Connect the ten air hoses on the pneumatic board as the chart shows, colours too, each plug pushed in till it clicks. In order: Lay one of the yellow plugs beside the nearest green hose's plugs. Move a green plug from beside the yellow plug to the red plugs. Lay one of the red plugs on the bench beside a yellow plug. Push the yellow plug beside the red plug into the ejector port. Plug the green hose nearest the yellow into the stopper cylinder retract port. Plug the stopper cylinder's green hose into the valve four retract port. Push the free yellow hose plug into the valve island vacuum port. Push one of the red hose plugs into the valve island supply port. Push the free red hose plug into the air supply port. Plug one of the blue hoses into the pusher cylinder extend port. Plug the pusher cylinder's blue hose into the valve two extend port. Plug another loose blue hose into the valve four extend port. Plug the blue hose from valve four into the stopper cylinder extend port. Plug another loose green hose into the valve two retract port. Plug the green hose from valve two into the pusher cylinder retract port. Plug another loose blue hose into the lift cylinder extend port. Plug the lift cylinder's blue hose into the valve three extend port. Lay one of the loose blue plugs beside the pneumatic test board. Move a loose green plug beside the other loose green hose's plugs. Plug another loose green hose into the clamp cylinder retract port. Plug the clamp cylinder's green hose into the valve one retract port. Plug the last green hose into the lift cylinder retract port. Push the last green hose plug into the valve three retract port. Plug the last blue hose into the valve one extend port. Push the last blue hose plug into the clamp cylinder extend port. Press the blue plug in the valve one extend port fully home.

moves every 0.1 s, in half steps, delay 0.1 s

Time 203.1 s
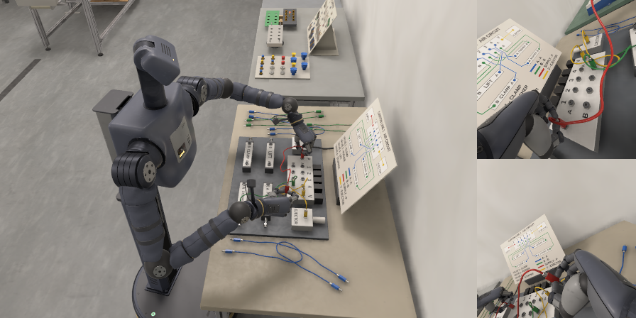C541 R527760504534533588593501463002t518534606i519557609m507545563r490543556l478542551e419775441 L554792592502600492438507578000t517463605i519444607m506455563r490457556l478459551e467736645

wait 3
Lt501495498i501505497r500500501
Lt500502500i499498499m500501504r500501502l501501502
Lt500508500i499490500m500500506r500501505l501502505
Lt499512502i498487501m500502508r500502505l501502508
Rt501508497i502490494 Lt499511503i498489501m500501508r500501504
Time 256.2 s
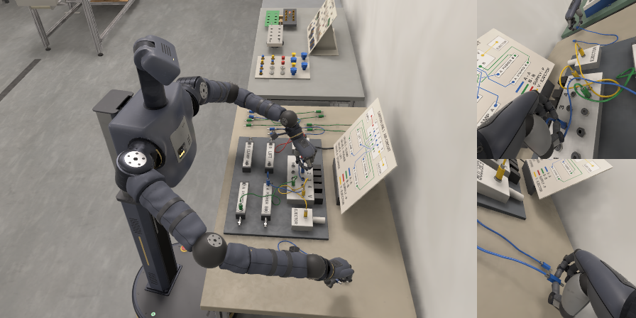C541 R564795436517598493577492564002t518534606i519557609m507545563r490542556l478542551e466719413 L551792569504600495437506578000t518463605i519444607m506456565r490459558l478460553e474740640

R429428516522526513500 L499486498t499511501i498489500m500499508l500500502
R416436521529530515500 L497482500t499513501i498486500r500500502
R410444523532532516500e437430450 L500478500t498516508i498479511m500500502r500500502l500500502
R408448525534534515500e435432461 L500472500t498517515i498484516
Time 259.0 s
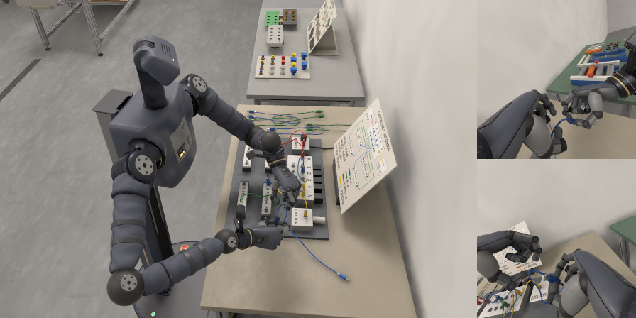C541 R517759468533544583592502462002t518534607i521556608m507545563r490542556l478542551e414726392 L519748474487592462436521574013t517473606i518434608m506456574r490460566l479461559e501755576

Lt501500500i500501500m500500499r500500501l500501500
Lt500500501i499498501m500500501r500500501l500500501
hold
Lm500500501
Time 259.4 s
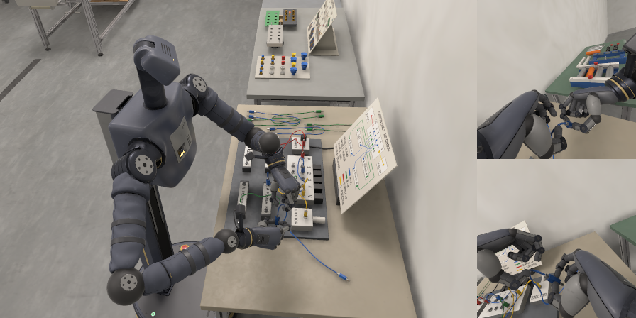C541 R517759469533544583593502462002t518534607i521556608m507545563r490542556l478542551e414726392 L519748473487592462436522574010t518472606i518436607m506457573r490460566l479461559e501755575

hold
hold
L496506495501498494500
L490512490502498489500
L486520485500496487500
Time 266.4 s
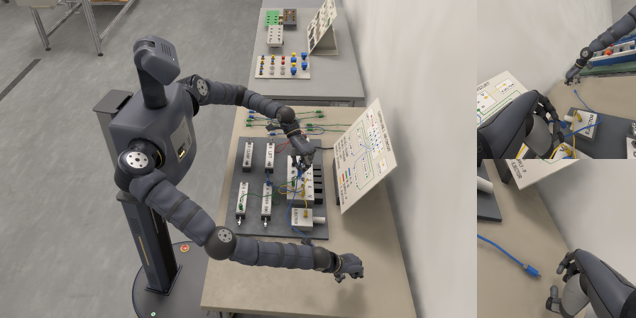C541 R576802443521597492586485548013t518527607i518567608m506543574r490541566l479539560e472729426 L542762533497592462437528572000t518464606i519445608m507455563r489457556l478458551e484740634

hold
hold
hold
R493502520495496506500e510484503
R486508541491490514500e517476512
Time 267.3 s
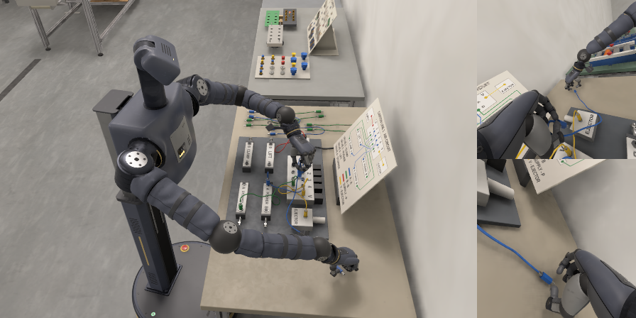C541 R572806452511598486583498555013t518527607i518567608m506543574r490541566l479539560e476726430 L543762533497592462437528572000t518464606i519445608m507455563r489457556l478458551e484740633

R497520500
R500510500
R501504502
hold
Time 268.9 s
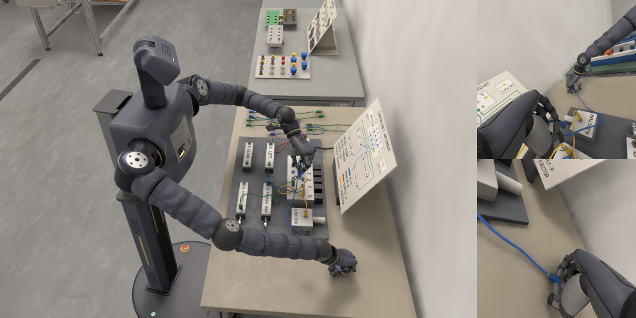C541 R572810453510598485583500556002t518533606i519557608m507543572r490541564l479539558e477729434 L542762533497592462437528572000t518464606i519445608m507455563r489457556l478458551e484740633

R500492500m500500497r500500497
R500484500m500500497l500500498
R500472500t501508496m500500497r500500497l500500498
R498464501
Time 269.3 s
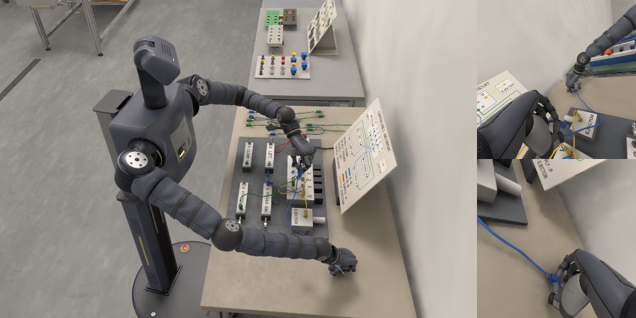C541 R572808453510598485583500556002t517534606i518557608m507544568r490541561l479540555e477728433 L543762533497592462437528572000t518464606i519445608m507455563r489457556l478458551e484740633

R498462501m500500497r500501497l500501498
R500466500
R500478500
R500488500m500501498r499501498l500501498
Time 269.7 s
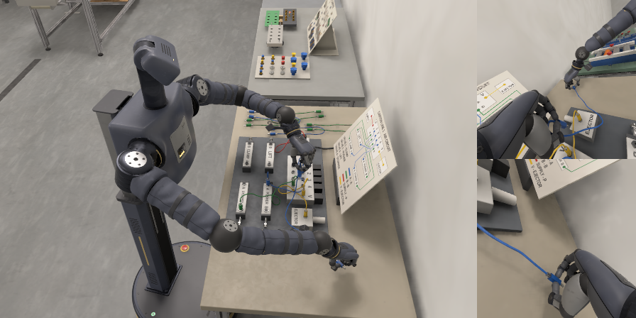C541 R572802453510598485583500556001t518534606i518557608m507544565r490541558l479541553e476723428 L542762533497592462437528572000t518464606i519445608m507455563r489457556l478458551e484740633

hold
hold
hold
hold
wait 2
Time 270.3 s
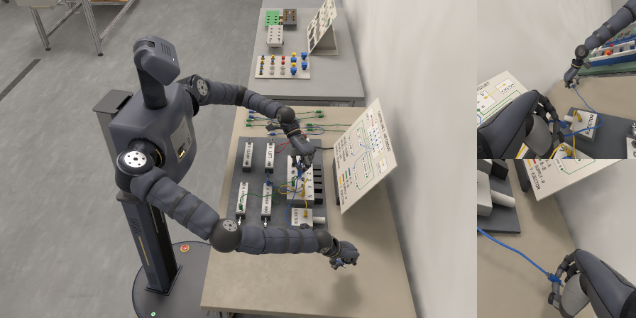C541 R572799453510598485583500556002t518534606i518557608m507545563r490542556l478542551e476722428 L542762533497592462437528572000t518464606i519445608m507455563r489457556l478458551e484740633

hold
R496478501503502500500 L507496515508500501500
R488456501507506500500e489464466 L514492532517500502500
R467440500520514500500 L523488550526502501500
R443442501533522500500 L526494561533502500500
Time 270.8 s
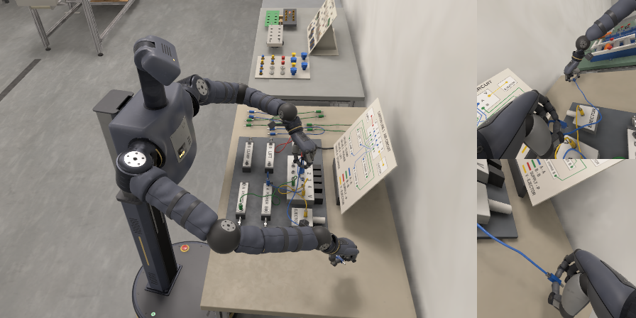C541 R570793453510599489585497553002t518534606i518557608m507545563r490542556l478542551e475719424 L545761538496595469436521574000t518464606i519445608m507455563r489457556l478458551e486738634

R426456501543530500500 L522528551530502500500
R417472503547532499500 L515568533520502500500
R416478506550532497500 L509586518510502500500
R417476510552530496500 L503582508506500501500t500494497i501505497
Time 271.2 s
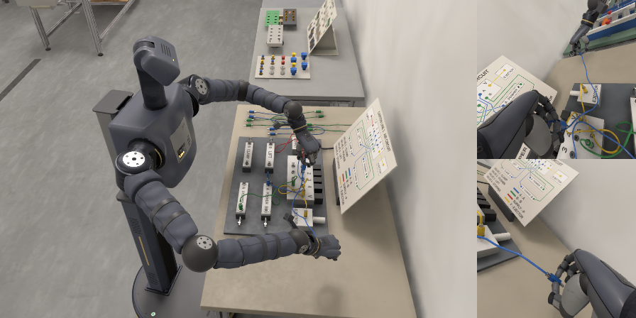C541 R554784455512598518594483530002t518534606i518557608m507545563r490542556l478542551e461714407 L549770548495599487438507578000t518464606i519445608m507455563r489457556l478458551e487734635

R417470513553528497500 L498564501i501506497
R419462516553528500500 L497542500502500499500
R425456520552526503500 L498520501
R430452523555526506500 L500506500t500496498i501504498
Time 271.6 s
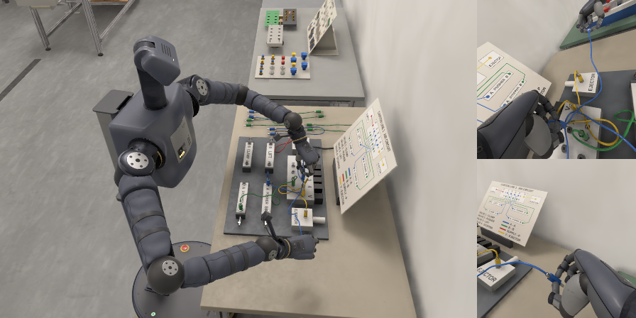C541 R537777459521584550597476500002t518534606i518557608m507545563r490542556l478542551e440720396 L549783549495599489438505578000t518464606i519445608m507455563r489457556l478458551e485739634

R435452527554524509500 Lm500500501l500501501
R438454527553522510500 Lm500500502r500500501
R447458526550520510500
R454464522544518509500 Lr500500501l501500501
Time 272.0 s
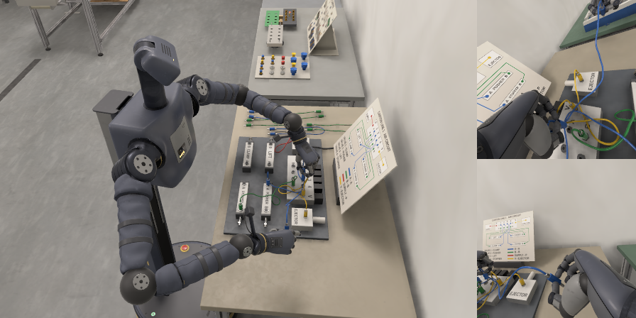C541 R523765465528560575596487475002t518534606i518557608m507545563r490542556l478542551e421728393 L549783549495599489438506578000t518464606i519445608m507455564r489457557l478459552e485739634

R466474518532514506500
R477482513522510503500
R489490506512504503500
Rt501507497i502491494r500501500
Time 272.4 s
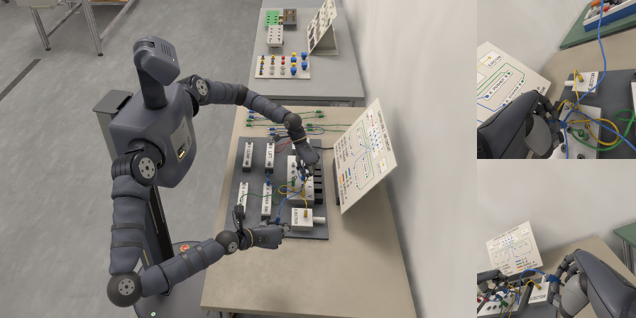C541 R517759469533544583593497464002t518534606i518557608m507545563r490542556l478542551e410735395 L549783549495599489438506578000t517463606i519445608m507455565r490457558l478459553e485739634

hold
Lt501495498i501505497m500500499r500500499l500500499
hold
hold
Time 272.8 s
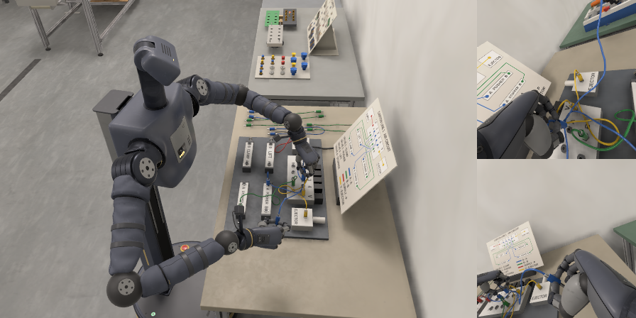C541 R517759469533544584593498465002t518534607i519557608m507545563r490543556l478542551e410734395 L549783549495599489438506578000t518463606i519445608m507455564r490458558l478459552e485739634

hold
Lr500499499
Lm500500499l500499499
Lt500494497
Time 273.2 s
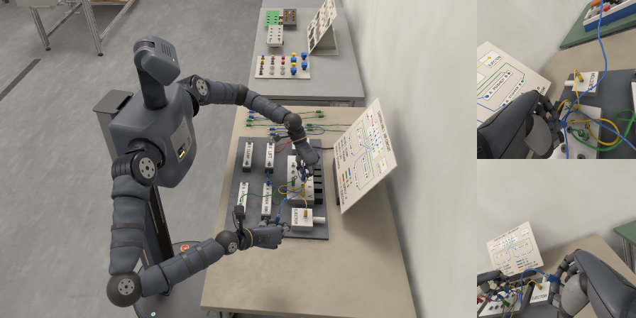C541 R517759469533544584594498465002t518534607i519557608m507545563r490543556l478542551e410734395 L549783549495599489438506578000t518463606i519445608m507455564r490457557l478459552e485739634

hold
hold
hold
L506510495512500483500
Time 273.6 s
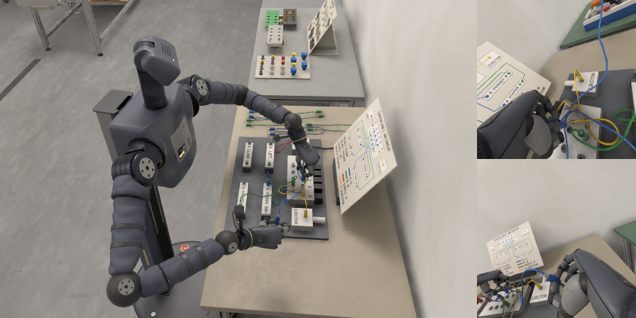C541 R517759469533544584594498465002t518534607i519557608m507545563r490543556l478542551e410734395 L549783549495599489438506578000t518463606i519445608m507455563r490457556l478458551e485739634

L511518492524498469500
L507518492519498475500
L502516499
L498514501
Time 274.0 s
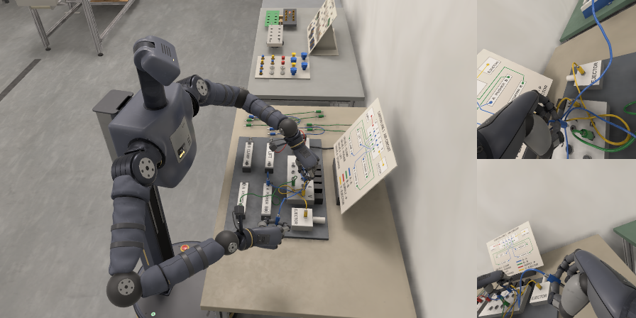C541 R517759469533544584594498465002t518534607i519557608m507545563r490543556l478542551e410734395 L551786548511599501438506578000t518463606i519445608m507455563r490457556l478458551e485741632

L496508501
L488504501i501506496
L484502502t501494497
L482500503
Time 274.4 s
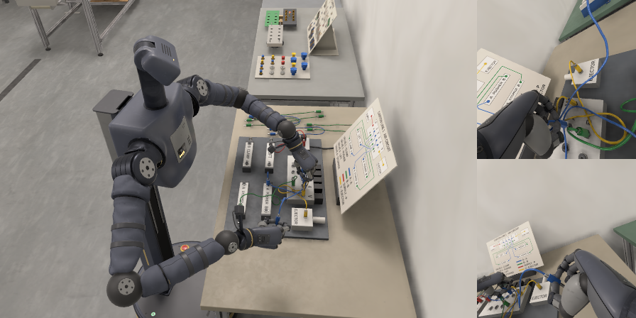C541 R517759469533544584594498465002t518534607i519557608m507545563r490543556l478542551e410734395 L550788548511599501438506578000t518463606i519445608m507455563r490457556l478458551e484742632

L485500504t501493497
L485500504
L487500502
L491500502
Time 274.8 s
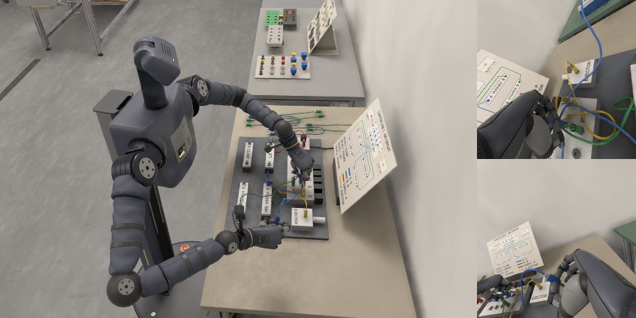C541 R517759469533544584594498465002t518534607i519557608m507545563r490543556l478542551e410734395 L546788549511599501438506578000t518463606i519445608m507455563r490457556l478458551e482741634

L497500500
L506498498
L515494496
L516488495
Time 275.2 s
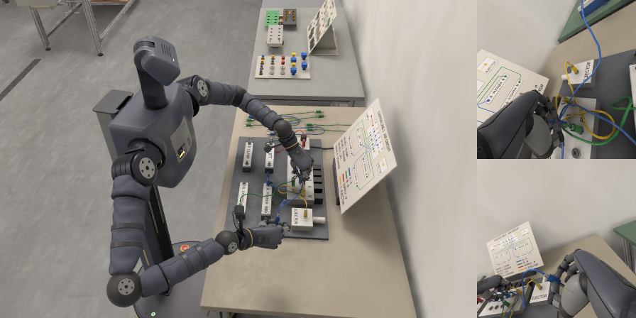C541 R517759469533544584594498465002t518534607i519557608m507545563r490543556l478542551e410734395 L547788549511599501438506578000t518463606i519445608m507455563r490457556l478458551e482741634

L515484496
L509486498
R498500501 L503492500
hold
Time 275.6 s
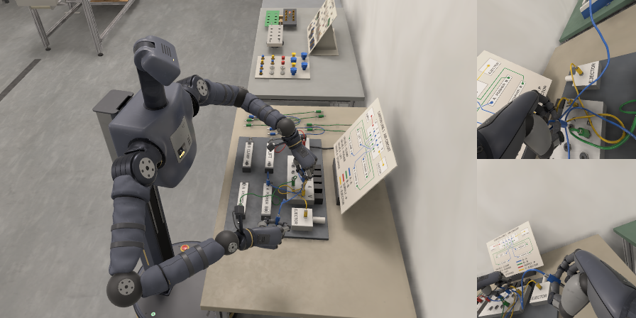C541 R517759469533544584594498465002t518534607i519557608m507545563r490543556l478542551e410734395 L549785548511599501438506578000t518463606i519445608m507455563r490457556l478458551e484741633

L501498502
hold
L500498500
Rt500507496
hold
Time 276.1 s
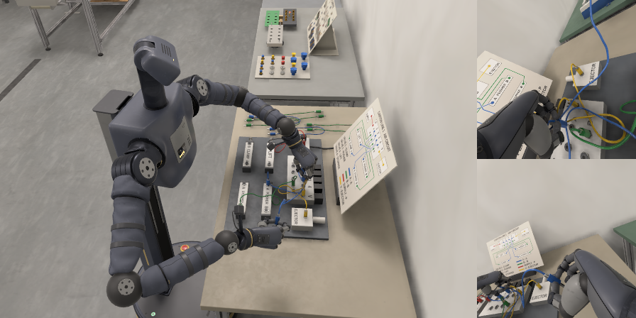C541 R517759469533544584594498465002t518534607i519557608m507545563r490543556l478542551e410734395 L549785549511599501438506578000t518463606i519445608m507455563r490457556l478458551e484741633

hold
hold
L500510500503500498500
L500518500505500496500
L497518500503500498500
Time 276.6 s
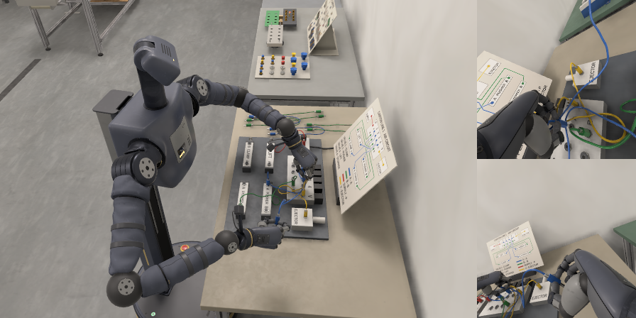C541 R517759469533544584594498465002t518534607i519557608m507545563r490543556l478542551e410734395 L549786549512599503438505578000t518463606i519445608m507455563r490457556l478458551e484741633

L497514500
L500512500
L500512500
L500512500
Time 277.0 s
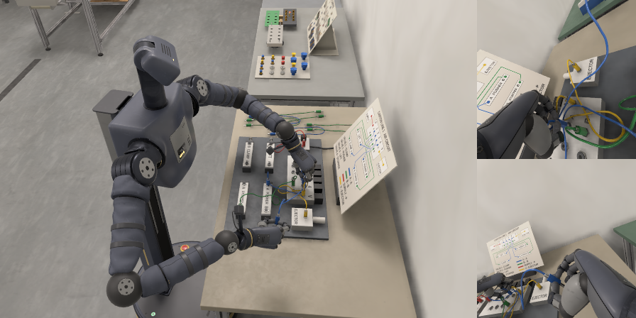C541 R517759469533544584594498465002t518534607i519557608m507545563r490543556l478542551e410734395 L549789549513599503438505578000t518463606i519445608m507455563r490457556l478458551e484742632

L498514501i501507496
L498514501t501493496i501508496
hold
hold
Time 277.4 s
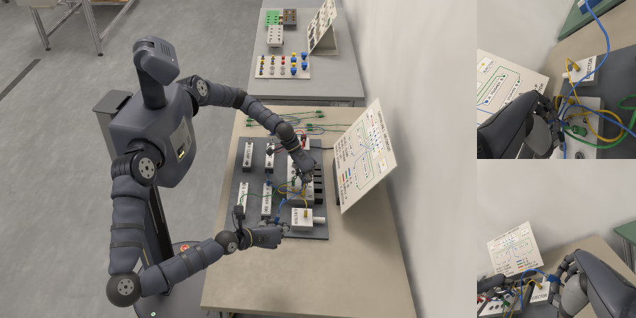C541 R516759469533544584594498465002t518534607i519557608m507545563r490543556l478542551e410734395 L549790549513599503438506578000t518463606i520445608m507455563r490457556l478458551e483743632

hold
hold
L500512503
L500518503
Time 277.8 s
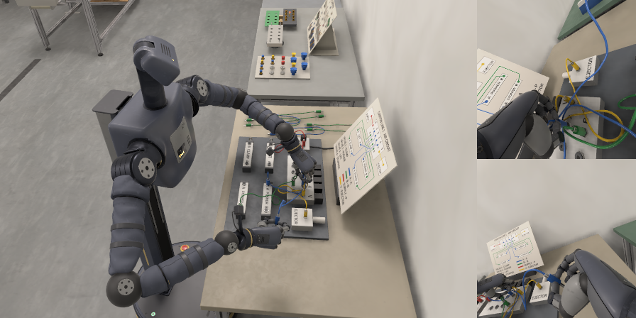C541 R516759469533544584594498465002t518534607i519557608m507545563r490543556l478542551e410734395 L549790548513599503438506578000t518463606i520445608m507455563r490457556l478458551e483743632

L500524503
L498530504
L499534506
L500536507
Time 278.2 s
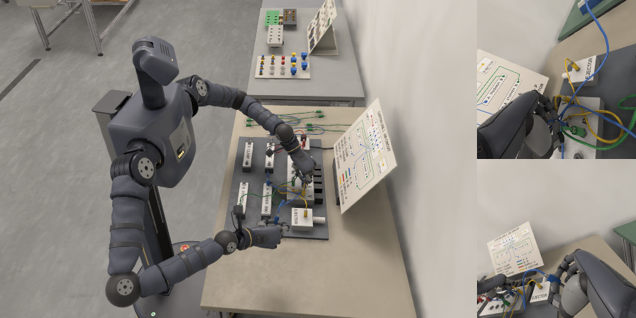C541 R516759469533544584594498465002t518534607i519557608m507545563r490543556l478542551e410734395 L549791548514599502438507578000t518464604i520445607m507455562r490457556l478458551e483743632

L500536507
R507502500500500500500
hold
L498528507
hold
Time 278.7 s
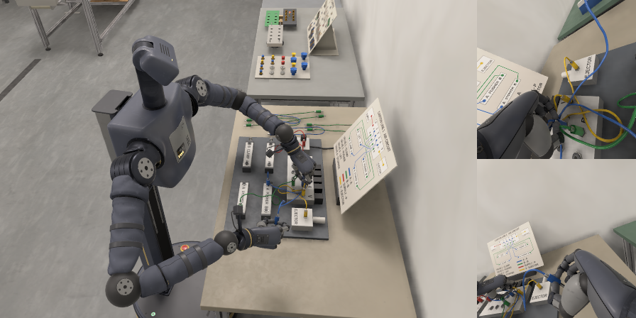C541 R516759469533544584594497465002t518534607i519557608m507545563r490543556l478542551e410734395 L549792548514599502438507578000t518464604i520445606m507455562r490457556l478458551e483744632

L498528504
L500528503
L500526503
L500518503
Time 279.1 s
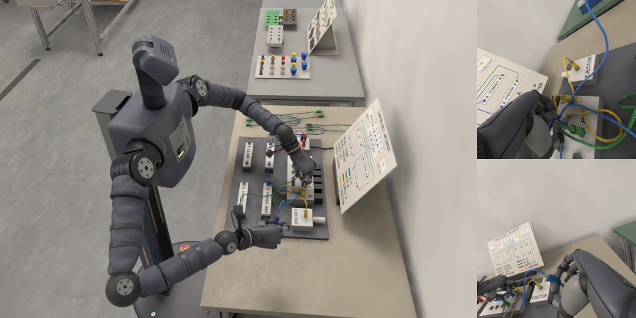C541 R516759469533544584594497465002t518534607i519557608m507545563r490543556l478542551e410734395 L549792548514599502438507578000t518464604i520445606m507455562r490457556l478458551e483744632

Rt499507496 L500508503
L500502503
R501500502 L501496502
L501496502
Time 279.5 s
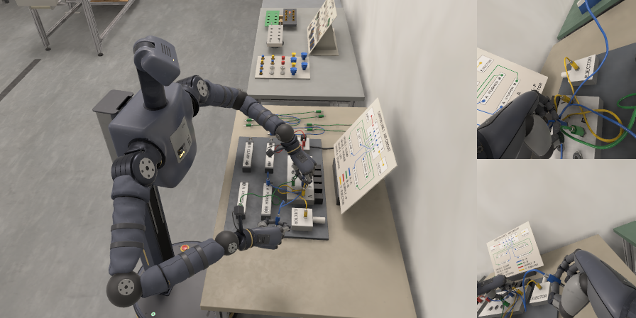C541 R517759469533544584594498465002t518534607i519557608m507545563r490543556l478542551e410734395 L549792548512599503438505578000t518464606i520446607m507455562r490457556l478458551e483743632

Lt500493497i500506497
Lt500495498i500504498
Lt500496498i500503498m500500501r500501501l501501501
Lm500500502
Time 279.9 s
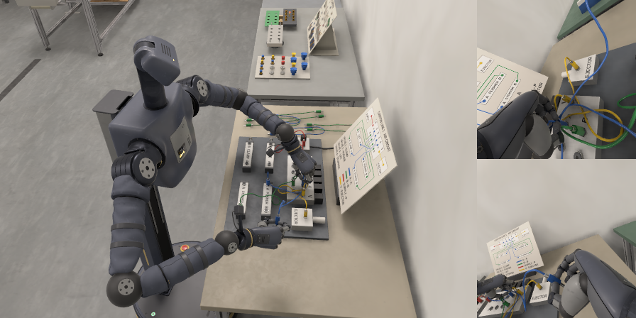C541 R517759469533544584593498465002t518534607i519557608m507545563r490543556l478542551e410734395 L549791548513599503438505578000t518464606i519445608m507455563r490457556l478458551e483743632

Lt500500499i500499499m500501504r500501502l501502502
Lt500506501i499491500r500500504l501502503
Lt499510501i498486500m500501508r500502507l500501504
Lt499511501i498487500r500502506
Li499492500m499499509r500501504l500500502
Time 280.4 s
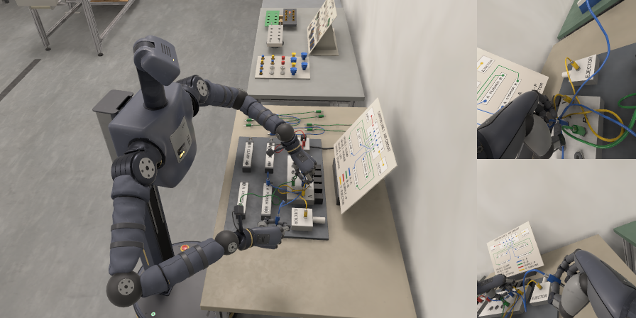C541 R517759469533544584594498465002t518534607i519557608m507545563r490543556l478542551e410734395 L549791549513599503438505578007t517469607i518437608m507457567r490459561l478461555e483743632

Lt500503500i500498500m499499508r500500502l501500502
Lt500501499m500499508
Lt500504499i500497500m500499506r500500501l500500502
L498500497t498507500i499493500l500500502
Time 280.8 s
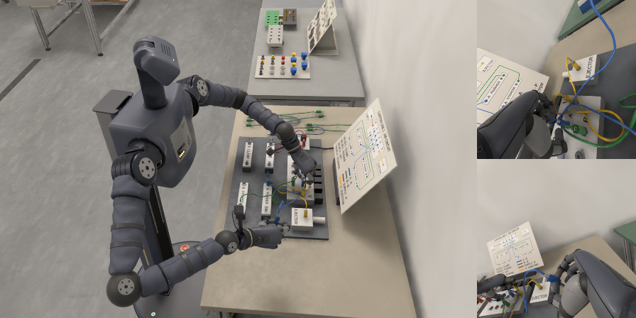C541 R517759469533544584594498465002t518534607i519557608m507545563r490543556l478542551e410734395 L550791549513599503438506578017t517476607i517430608m506457575r490460565l479461557e483743632

L496496498t499503500i499496500m500499502
L497490500t498508505i498491505
L499486498t500511512i499486516m500499500
L500480497t500513515m500500499
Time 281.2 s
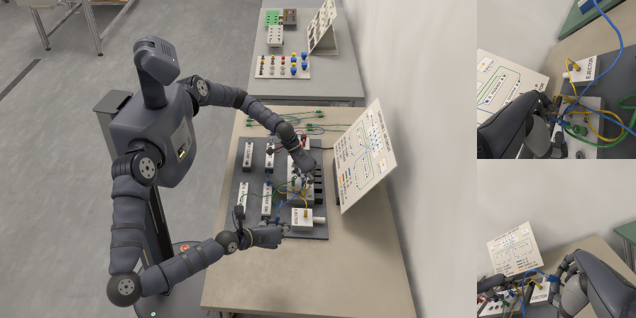C541 R517759469533544584594498465002t518534607i519557608m507545563r490543556l478542551e410735395 L549789549513599503438505578027t515482608i516424609m506456577r490460566l478461559e484742632

L500474500m500500498
L500468500m500501497
L500464500
L500460500t500501500
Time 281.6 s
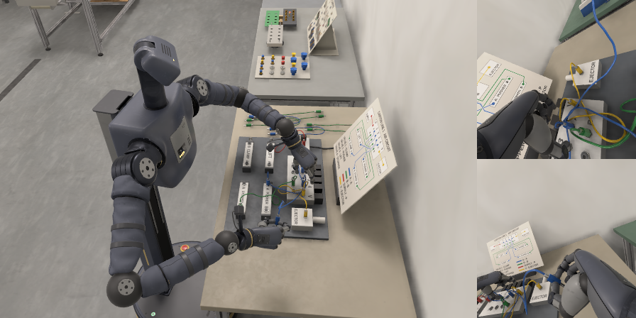C541 R517759469533544584594498465002t518534607i519557608m507545563r490543556l478542551e410735395 L549784548513599504438505578046t516495623i515411624m506456576r490460566l478461559e485741633

L500456503t500501500
L500452500
L497448492
L481442452492500506500
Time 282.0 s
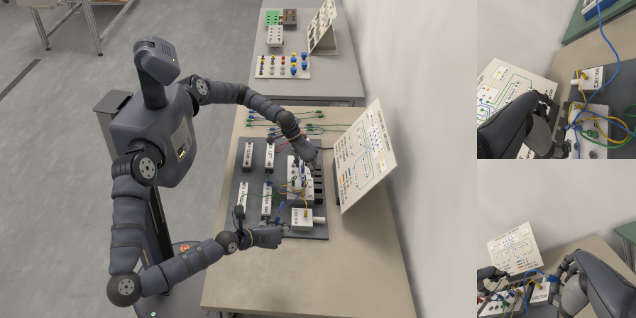C541 R517759469533544584594498465002t518534607i519557608m507545563r490543556l478542551e410734395 L549776549513599504438505578046t516495623i515411624m506456575r490460566l478461559e487738633

L465438411486500511500
L458448389482500513500
L457464387482500513500t500499498i500503495
L456472390482500513500t500493493i501512484
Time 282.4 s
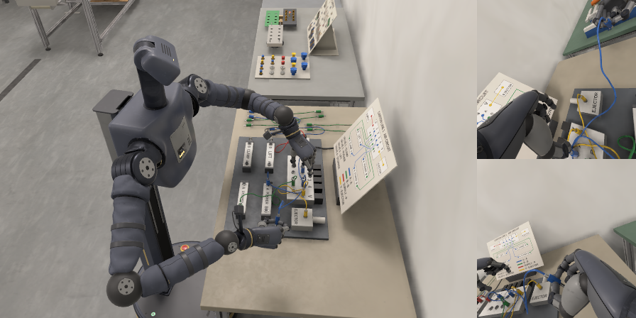C541 R517759469533544584593498465002t518534607i519557608m507545563r490543556l478542551e410735395 L543762532506600495437508578047t515495623i515411624m506456574r490460566l478461559e494741624

L456474390481500512500t501489484i501511485
L456474390480502513500t501489486i501509490
L456474390480502513500t500491491i501509497
L456472390481502512500t500491497i500505499
